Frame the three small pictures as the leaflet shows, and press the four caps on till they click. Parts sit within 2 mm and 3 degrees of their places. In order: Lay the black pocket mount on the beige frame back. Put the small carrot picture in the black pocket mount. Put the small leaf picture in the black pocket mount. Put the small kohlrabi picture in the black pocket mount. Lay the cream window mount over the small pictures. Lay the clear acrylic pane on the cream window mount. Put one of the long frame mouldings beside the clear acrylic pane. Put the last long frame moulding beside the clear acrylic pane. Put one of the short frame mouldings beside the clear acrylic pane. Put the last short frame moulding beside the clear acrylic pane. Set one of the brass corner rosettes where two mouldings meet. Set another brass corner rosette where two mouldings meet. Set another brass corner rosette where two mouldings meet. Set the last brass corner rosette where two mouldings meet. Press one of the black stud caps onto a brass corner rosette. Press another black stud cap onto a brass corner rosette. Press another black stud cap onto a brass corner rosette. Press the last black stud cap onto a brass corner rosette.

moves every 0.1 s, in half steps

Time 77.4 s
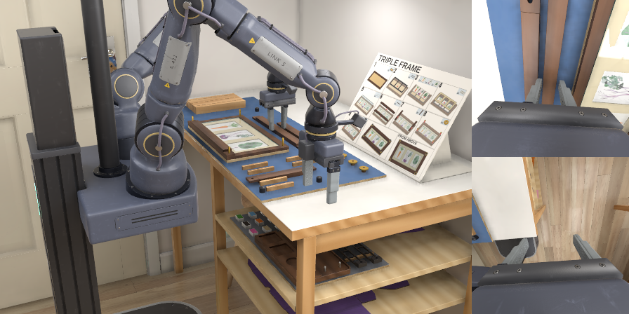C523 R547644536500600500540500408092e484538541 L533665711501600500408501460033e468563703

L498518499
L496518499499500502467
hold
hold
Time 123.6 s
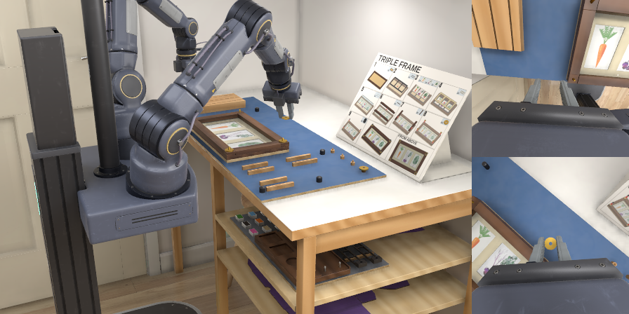C523 R537650698516588544594500466023e509561605 L457644742500600500540500408039e418538693

R432498583500486500500
R432498585503488499500
R432498585503488499500
R430496582500488500500
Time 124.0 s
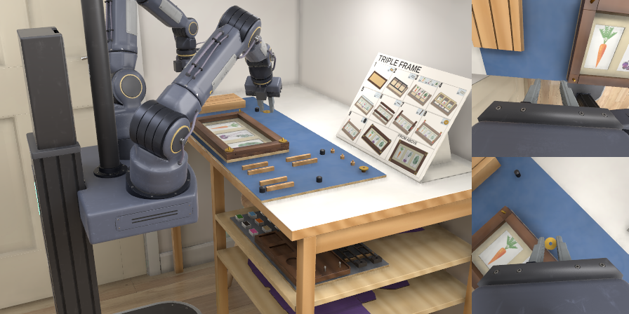C523 R524650715512588545597500474023e503568619 L457644742500600500540500408039e418538693

R430496584500488500500
R432498583503488499500
R436498580503488499500
R441500571502490501500
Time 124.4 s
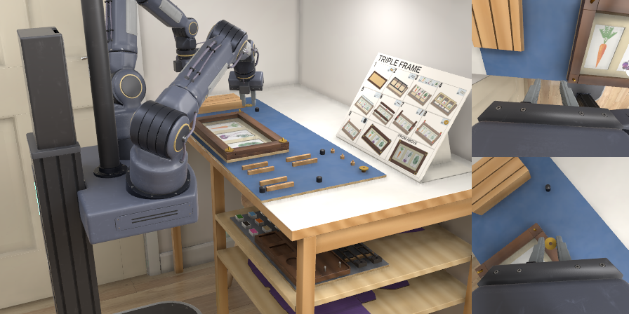C523 R508650736507588546599500485023e494579633 L457644742500600500540500408039e418538693

R454506557500492500500
R472518532
R489528511503498499500
R498520499
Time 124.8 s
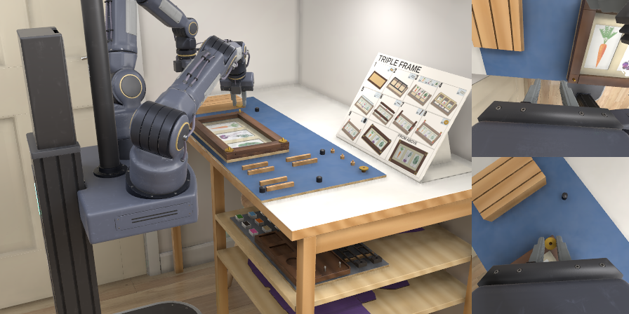C523 R501654744506588547599500488023e488589640 L457644742500600500540500408039e418538693

hold
R499498497500500500500
hold
hold
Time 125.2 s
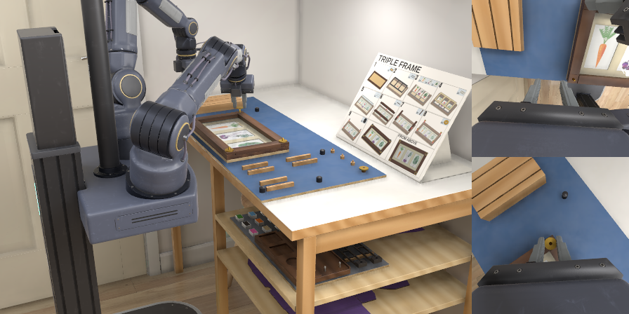C523 R501655744506588547599500489023e488589640 L457644742500600500540500408039e418538693

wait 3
R499500497
R498504499
R498508499
R499510497
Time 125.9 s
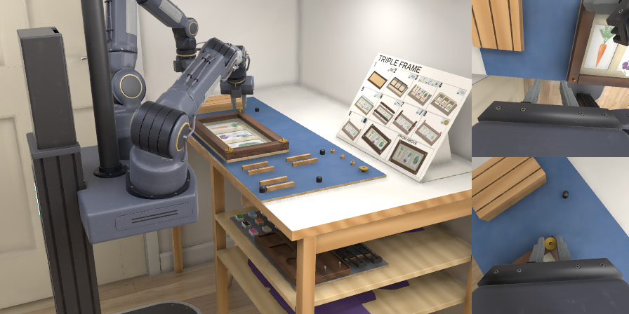C523 R501657744506588547599500489023e488590640 L457644742500600500540500408039e418538693

R500512496
R499514497
R499508497
R499500497500500500500
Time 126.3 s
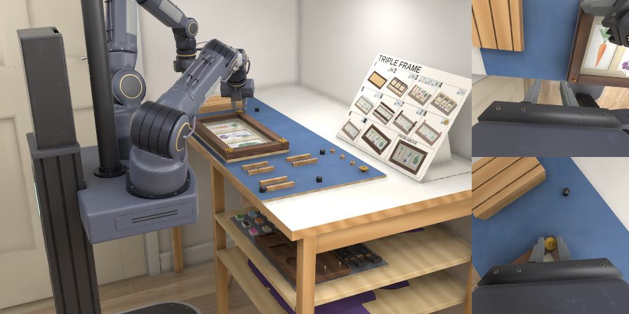C523 R501659744506588547599500489023e488591640 L457644742500600500540500408039e418538693

hold
hold
R499500497500500500516
hold
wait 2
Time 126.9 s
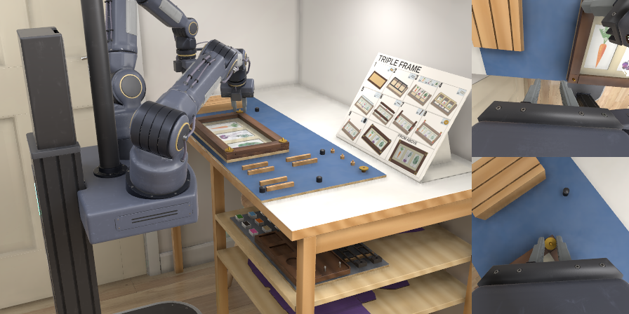C523 R501659744506588547599500489029e488592640 L457644742500600500540500408039e418538693

hold
hold
hold
hold
R499476497
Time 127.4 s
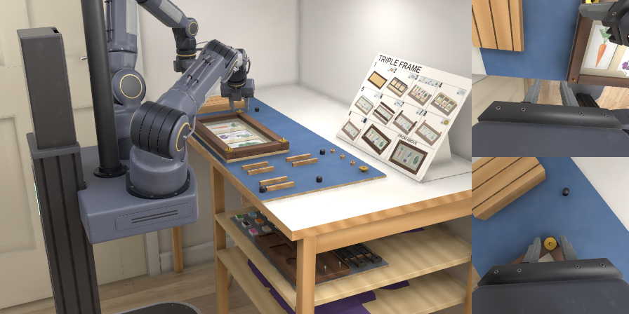C523 R501659744505588546599500489039e488592640 L457644742500600500540500408039e418538693

R499452491
R508440464
R514450432
R522466408e549408427
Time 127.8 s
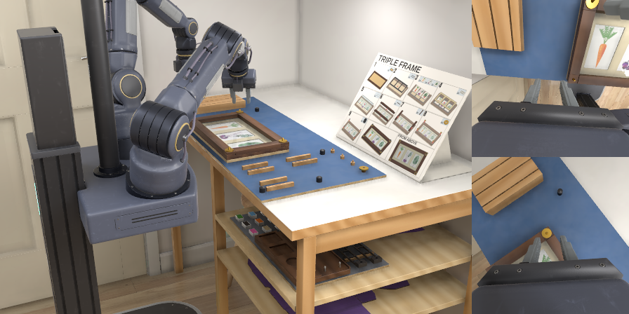C523 R504648735506588547599500488039e492579634 L457644742500600500540500408039e418538693

R522486397
R522496392
R521498394
R522496392
